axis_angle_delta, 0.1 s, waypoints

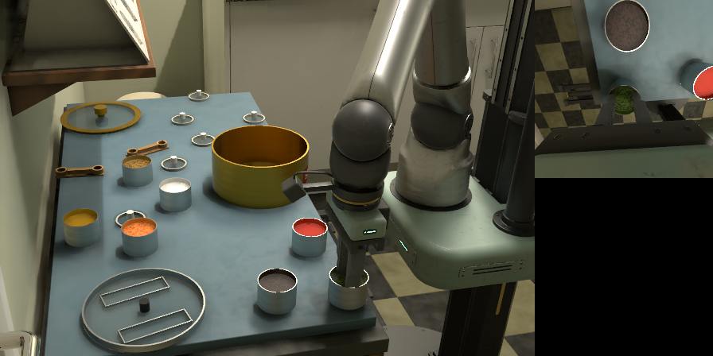R 348 362 884, 0 0 -100, 1 -100 0, 28. Base. Camera 639 1080 1452, -20 -86 -48, -98 22 2

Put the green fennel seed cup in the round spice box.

position: 1.3 -4.1 3.5; rotation: -0.27 0.32 -0.91 0.5; gripper: 3.2
base: 0.0 0.1 0.0
